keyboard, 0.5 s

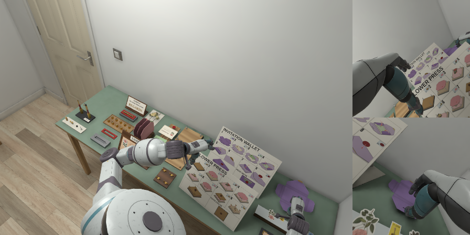R 749 1395 592, 21 93 30, 51 -36 78, 43, tips 21 27 153, 30 90 155, 6 90 154. L 187 1109 760, 24 94 23, -79 32 -52, 119, tips 21 14 152, 30 -130 154, 6 -130 154. Base. Camera 1466, 3 73 68, 100 -4 0

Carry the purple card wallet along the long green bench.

R> d2 f6 i1 l1 x1
